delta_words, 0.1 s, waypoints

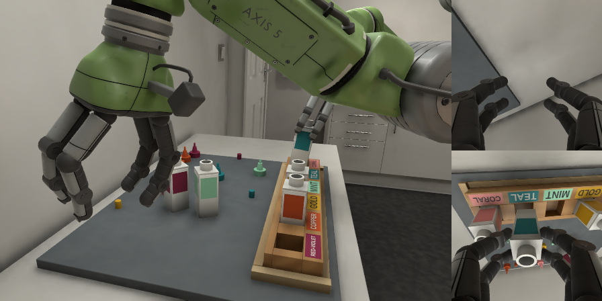R 197 187 755, -39 92 -1, -25 -12 -96, 37, tips 18 -27 146, 18 26 146, -18 26 146, -18 -27 146. L -119 146 307, -24 97 -3, -63 -18 -76, 55, tips 18 36 147, 18 -36 147, -18 -36 147, -18 35 147. Base. Camera 355, 0 31 95, 100 -2 0

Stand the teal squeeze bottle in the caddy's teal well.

R right 2 down 5 cw 1 tipright 1 close 15t500509498i500487496m500487496r500513496 L down 1 near 1 tipaway 0 close 1t500500500i500499500m500500500r500500500 B500500500
